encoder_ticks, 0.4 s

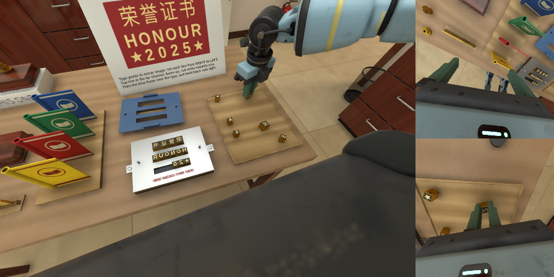R joints 138 47 -120 92 -80 72 26, 561 -311 30, 1 -1 -100, 25 -97 1, 15. L joints 152 65 -98 109 -71 105 -123, 450 350 233, 0 0 -100, 20 -98 0, 110. Torso joints 341. Base. Head -20 58. Camera 200 -24 427, 49 -18 -85, -35 -94 0
3619,2582,681,3094,1143,2865,2347,15,3776,2785,938,3286,1236,3239,651,110,341,0,0,2048,1818,2710

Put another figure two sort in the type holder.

3663,2582,698,3127,1164,2906,2338,11,3776,2785,938,3286,1236,3238,651,110,341,0,0,2048,1818,2709
